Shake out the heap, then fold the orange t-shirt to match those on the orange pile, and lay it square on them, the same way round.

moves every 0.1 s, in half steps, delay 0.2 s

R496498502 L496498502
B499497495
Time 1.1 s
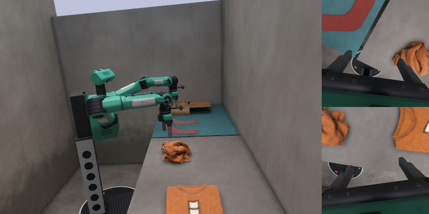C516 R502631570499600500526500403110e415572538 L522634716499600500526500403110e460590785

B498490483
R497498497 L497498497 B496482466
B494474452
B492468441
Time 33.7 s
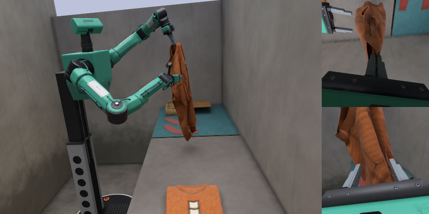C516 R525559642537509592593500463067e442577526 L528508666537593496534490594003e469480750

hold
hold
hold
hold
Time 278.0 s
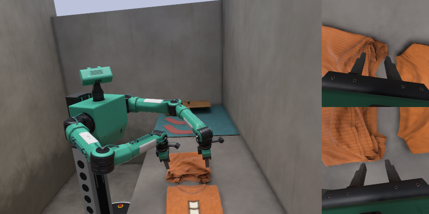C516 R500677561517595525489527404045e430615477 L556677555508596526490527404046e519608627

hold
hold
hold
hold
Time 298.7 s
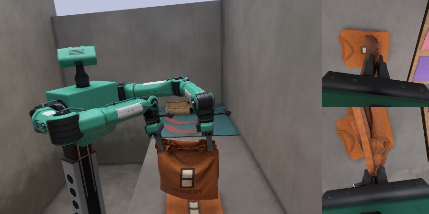C516 R495617492520598491479496402010e418559431 L548617480509599494479496402010e526563577

R502504454496496499500 L504504464496494499500
R504504456494494498500e483502489 L504504464496496499500
R504504456494494498500e481498489 L503504466494496498500
R501504459494496498500 L503504469494496498500
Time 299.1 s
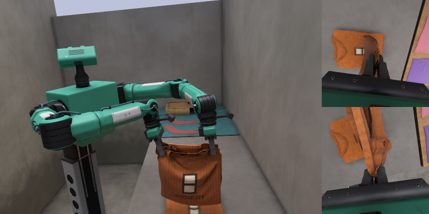C516 R495618482521597489482493402010e413561427 L549618472510599491482493402010e523564569

R501504462496496499500 L503504469496496499500
R503502463496496499500 L503502471496496499500
R501504464496496499500 L502504473496496499500
R500502469496496499500 L504502477496496499500
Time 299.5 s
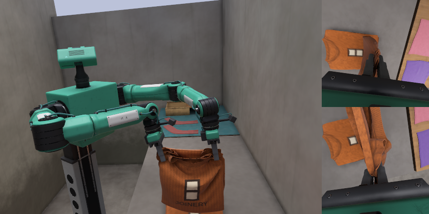C516 R496619473523596487485490402010e409561425 L550619466511599488485490402010e520566562

R501500474496498499500 L501500480496496499500
R500500479496498499500 L500500484
R500500484 L502500488498498499500
R500500487497498500500 L501500493498498499500
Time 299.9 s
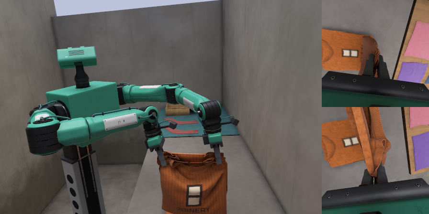C516 R497620466524596485488488401010e406561423 L551621459512598486488488401010e516567557

L498498496
L499498502
hold
hold
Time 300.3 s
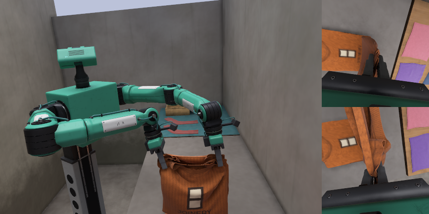C516 R497621462524596484489486402010e405562422 L551621456512598485489487401010e514567553

R499496502
hold
R499498502 L498496506
hold
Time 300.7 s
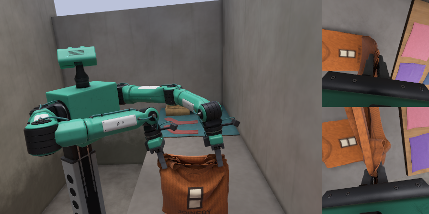C516 R497621462524596484489486402010e405562422 L551621456513598485489487401010e514567553

hold
hold
hold
hold
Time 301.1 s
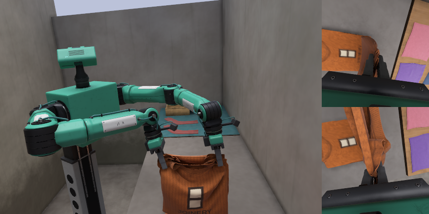C516 R497621462524596484489486402010e405562422 L551621456513598485489487401010e514567554

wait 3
R498502496 L497500497497498500500
R496508489500498500500 L495502490
R496512486 L495502488
R496514489500500500500 L495502488
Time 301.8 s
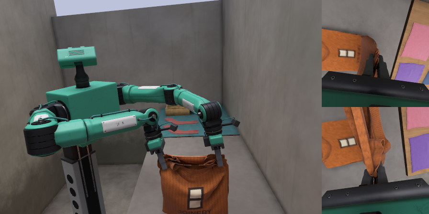C516 R497622461524596484490486402010e405562422 L551621455512598485490486402010e514568553

R496514492 L495504490
R498512493 L497506495
R498512493499500502500 L498506496
R498512493 L498506496
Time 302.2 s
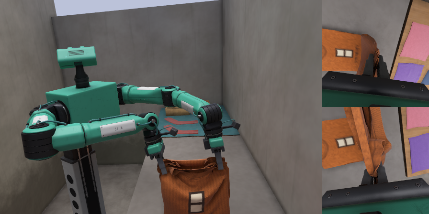C516 R497625458524596484490486401010e403564421 L551623452512598485490486401010e511569550

R498514496 L497506497
R498514499e504506501 L496506499
R498514499e504504501 L497508500
R499514502500500500500 L497510503
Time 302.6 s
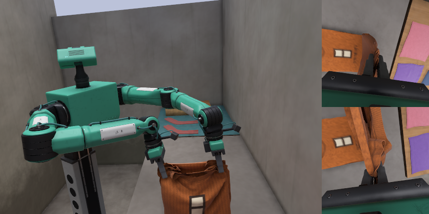C516 R497628456523596484490486401010e403566421 L551624451512598485490486402010e509570547

R499516504 L498512506
R499514504 L498512509
R499514507497500500500 L499514510497500500500
R499516510 L498516512
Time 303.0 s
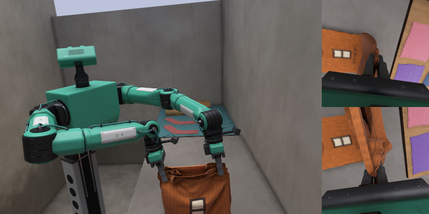C516 R497632456523596484490486401010e403567421 L550627450512598485490486402010e509571546

R501516511497500500500 L498516514497500500500
R500514513497500500500 L498514514497500500500
R500512516497500500500 L500514516496500502500
R500510518496500499500 L499512520496500502500
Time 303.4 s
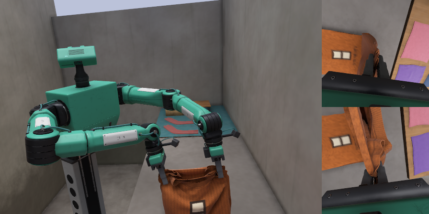C516 R497636457523596483490485402010e404569421 L551631452513598483490484402010e511573549

R502510523494500500500 L501510527496500502500
R501510527494500500500 L501510530494500500500
R503510531493500499500 L501510533494500500500
R501510533493500499500e528498516 L501510535494500500500
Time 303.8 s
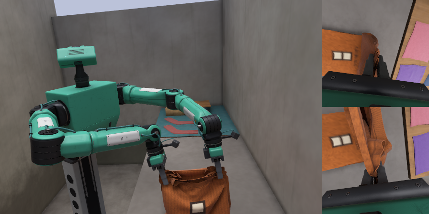C516 R497639461523595480490482402010e407570423 L551635456512597480490482402010e516574556

R501510533493500499500 L501510535492500501500
R501510533493498499500 L501510535492500501500
R501512533493498499500 L500512534493500502500
R501512530493500499500 L500512531494500500500
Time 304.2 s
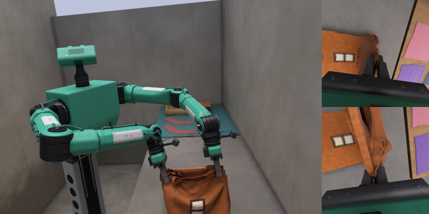C516 R498642468523594476490477403010e412570426 L552637463512596475490477403010e522575566

R501514527493500499500 L499514528494500500500
R501516527493500499500 L501516530493500502500
R499516528493500499500 L501516530492500501500
R501514530492500501500 L501516530492500501500
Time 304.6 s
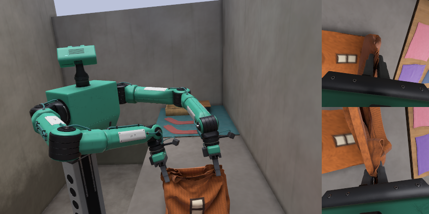C516 R499645474524593471490473404010e418572429 L552641469511595471490472404010e527577576

R499516528492500501500 L499516528492500501500
R501516527492500501500 L501516530492502501500
R501516527493500499500 L499516528492502501500
R501516524491500498500 L499518526493500502500
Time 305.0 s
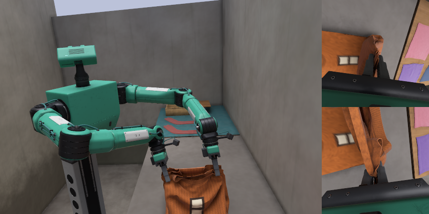C516 R499649479524591467490468406010e423574433 L553644475511594466491467406009e529580585

R501518524491498498500e528508526 L499518526493500502500
R499516523493498499500e525504524 L499516526493500499500
R501514524493500499500 L499518526493500499500
R501516524493500499500 L499518526492500501500
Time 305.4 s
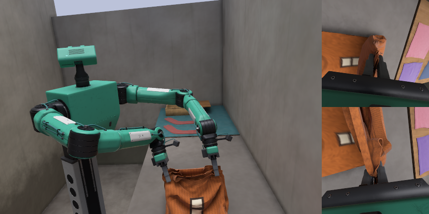C516 R500654485525589461491462408010e429576438 L554649481509591460491461408009e531584593

R499518523493500499500 L501516524492500501500
R499518523493500499500 L501518524494500500500
R499516520493498499500 L499518523494500500500
R499518520493498499500 L499518520493498499500
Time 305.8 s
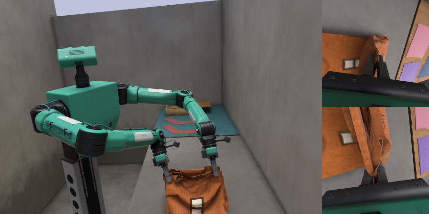C516 R501657490525586456490457410010e434578443 L554654487509589455491456411009e532587601

R499518520493500499500 L500516521493498499500
R499516523493500499500 L497518521493500499500
R499516520493498499500 L499518520493500499500
R499516517 L499514517
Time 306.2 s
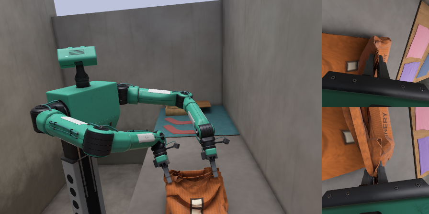C516 R501662495525584452491453412010e438581449 L555658491510587451491452413009e532590608

R497508510497500497500 L498508512497500500500
R497500503498500499500
hold
hold
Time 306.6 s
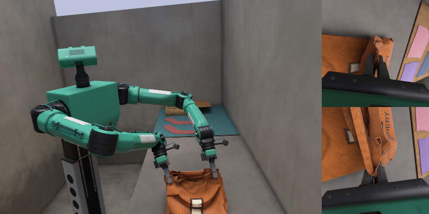C516 R501665498527582450491450414010e441583453 L555661495510585449491449414009e532592612

hold
hold
L497496497
R496498499 L495496496
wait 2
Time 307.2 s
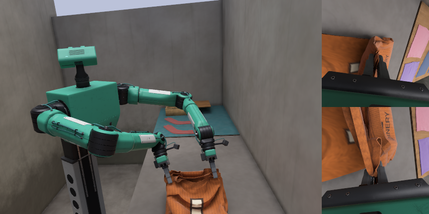C516 R501665498526582450491450414010e441583453 L555661494510585449491449414009e532593612

hold
hold
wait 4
R498498509497502500500 L498500506
R497500516496502502500 L498502514498500499500
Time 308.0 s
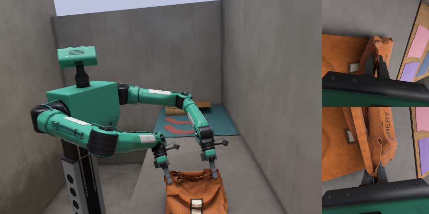C516 R501665498526582450491450414009e441583453 L555661494510585449491449414009e532593612

R497502521496502502500 L499504520
R499504523e515502523 L499506520497500500500
R497504521497500500500 L500508518496500499500
R497504521496500502500 L499508520496500499500
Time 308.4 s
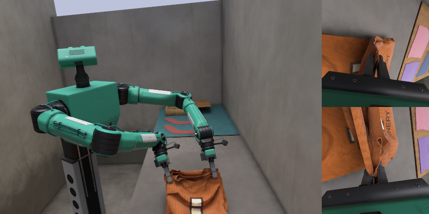C516 R501665501525582448491448415009e443584456 L555662497510585448491449415009e532593615

R497508521494500500500 L497510521497500500500
R498508524494500500500 L500510521496500502500
R498510524 L500512521494500500500
R498510524496500502500 L499514523494500500500
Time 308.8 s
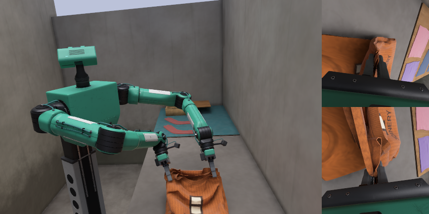C516 R502667506524580445491446416009e446585461 L555665501510583446491447416009e531594620

R499512523494500500500 L497516521494500500500e497506516
R498514524493500499500 L499516520494500500500
R496518523493500499500 L499518520493500499500
R497520521494500500500 L497522521493500499500
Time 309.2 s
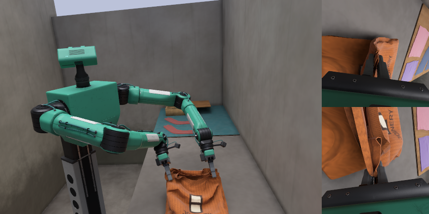C516 R502670511523579443491443418009e449588467 L556668506510581442492443418009e530596625

R499522520494500500500 L497524521494500500500
R499524520494500500500 L497522519494500500500
R497522519493500499500 L499522517494500500500
R497520516493500499500 L500520516494500500500
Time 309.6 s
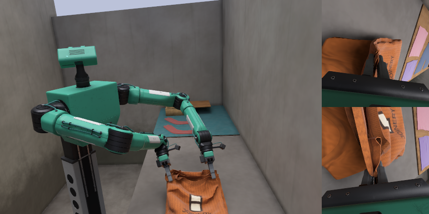C516 R502675516523576439491439421009e451592474 L556674511509579439492439421009e529598629

R497518513494500500500 L498520514494500500500
R498516512494500500500e505508525 L497520513494500500500
R497514510 L498516509494500500500
R497514510497500500500 L498516509496500499500
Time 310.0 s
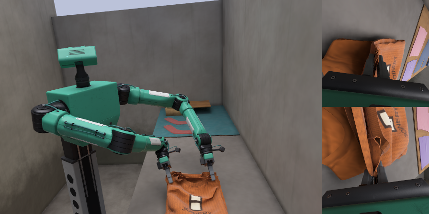C516 R502680519522573436491436424009e453597480 L557679514509576436492436423009e528601633

R498514509496500502500 L496514507496500499500
R498512506494498500500 L496514507496500499500
R498510506 L498514506497500500500
R496510505497500500500e497524510 L498512506497500500500
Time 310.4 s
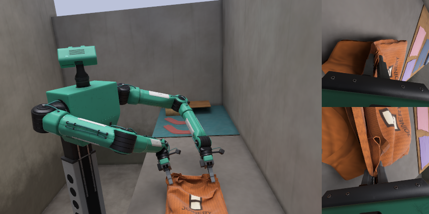C516 R503683521522571434492433426009e454599485 L557683516509574433492434426009e527603635

R496510505e494532508 L497510503497500500500
R496508502497500500500e493526505 L497508503497500500500
hold
R497498500498500499500
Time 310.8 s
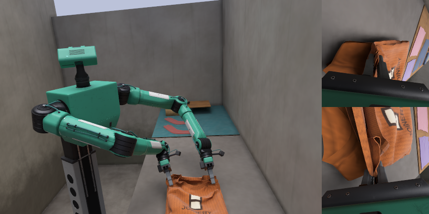C516 R502686523522570432493432427009e453603487 L557686517509573432492432427009e526605635

L496498499
R497498500
hold
hold
hold
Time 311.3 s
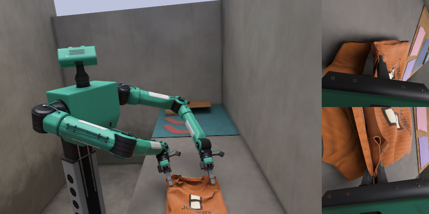C516 R502687522522570432492432428009e452605487 L557687517509572431492432427009e525606635

R497498500
R497502503 L497500500
R498508506 L497506500498500499500
R496510507 L496508502497500500500
R496508507 L496508502
R498508509498500499500 L497508500
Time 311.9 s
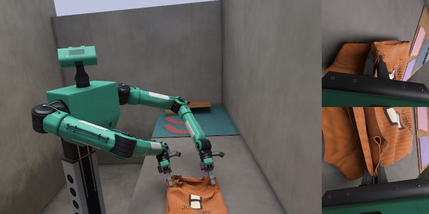C516 R502688523522570432492432428009e452605488 L557687518509572431492432427009e525607635

R496508507 L496508499498500499500
R496508507497498500500 L496508499
R496508507e494520508 L496506499
L496502499
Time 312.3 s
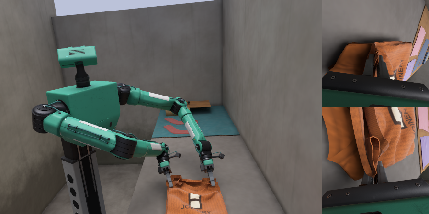C516 R502690525522569431492431428009e452607490 L557690518509571430492431428009e525608635

hold
R497498500
hold
hold
R495494496500502500510 L497494495499500502511
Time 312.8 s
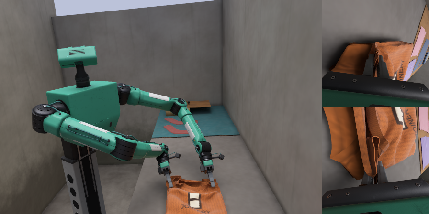C516 R502691526522569431493431428009e451610491 L557691518509571430492431428009e525609635

R495490493500502500521 L495490490499500502522
R496488489 L493490489
R496488489501500498511 L495488490500500500511
R498490490 L496488492
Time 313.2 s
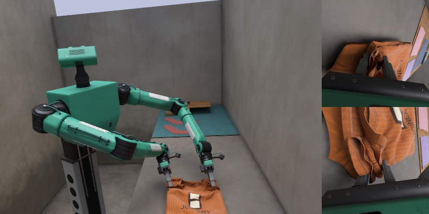C516 R502690525522569431492431428031e451610490 L557690517508571430493430429031e525609634

R496490492500500500511 L498488490498500499511
R496488492 L495488490
R496488492498500499511 L495488490500500500511
R496490489 L495488490
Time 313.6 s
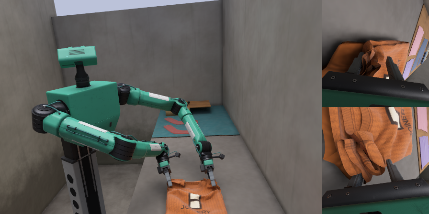C516 R502688523522569431492431428053e451608488 L557688515508570429493430429054e525608633

R496490489500500500511 L495488490500500500510
R496490489 L495488490
R496490492 L495490490
L497492495
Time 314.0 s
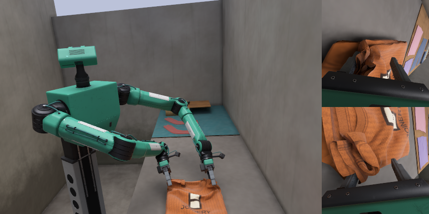C516 R502686521522569431492431428075e451607486 L557686513508571430493430429075e526608632

hold
hold
hold
hold
hold
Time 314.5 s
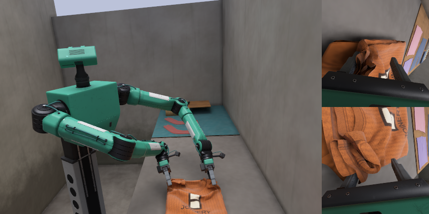C516 R502686520522569431492431428075e451606484 L557686512508570430493430429075e526607632

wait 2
R498498506503500500500 L496498507504500498500
R498498514506500500500 L497498516510500498500
R499498520508500499500 L499496520510500498500
R499498520508500499500 L499498523508500499500
R499500520508500499500 L499500523508500499500
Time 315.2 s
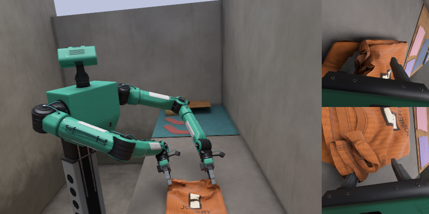C516 R502686522522571433492433426075e451606485 L557685514509573433492433426075e526606632

R500500521508500499500 L499498523508500499500
R502498523508500499500 L499498523510500498500e503484505
R501498524510500498500 L499498526511500499500
R498500524510500498500 L499498526511500499500
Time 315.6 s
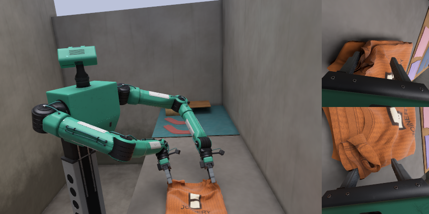C516 R502686527522575437492438422075e451607485 L557686519509577437492438422075e526604635

R498500524511500499500e502500507 L499498526510500498500
R499500526511500499500 L498500527511500499500
R502500525511500499497 L499500528511500499497
R501500527511500499500 L501500527511500499497
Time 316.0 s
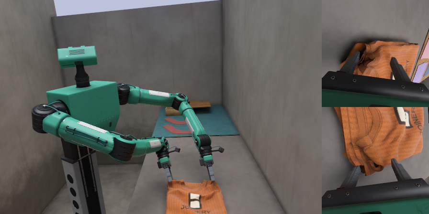C516 R503686533523579444491444418075e451608486 L558686525510582443491444418075e527601637

R499500526513500498500 L501498527511500499500
R499498523511500496500 L499496526511500499500
R500496521510500498500 L499496526511500499500
R501494524511500499500 L498494527511500499500
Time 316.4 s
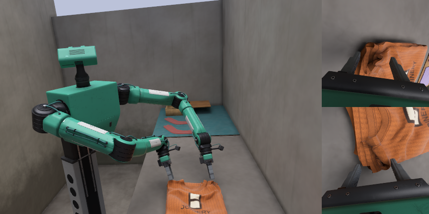C516 R503687538524584451490452413072e451609487 L559686531510586451491451413072e527599639

R499492523511500499496 L499490528510500501496
R499486520508500499500 L499486526510500501500
R500484516508498499496 L499484520510500501500
R498482512510498498500 L500480513510500501500
